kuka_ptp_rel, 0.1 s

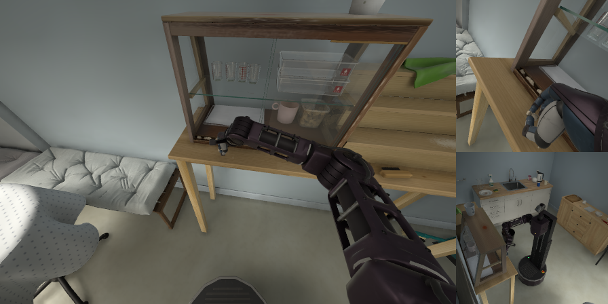R joints 74 26 -76 97 49 -69 60, 560 27 1033, -1 18 -98, 97 26 3, 0, tips 14 28 90, 16 44 92, 5 37 57, -8 34 51, -18 33 46. Torso joints 732. Base. Head 0 45. Camera 133 -2 1456, 71 0 -71, 0 -100 0

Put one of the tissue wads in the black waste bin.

PTP_REL {A1 0.44, A2 0.34, A3 -0.76, A4 1.61, A5 -1.33, A6 0.15, A7 -1.70}
GRIP(0.1)
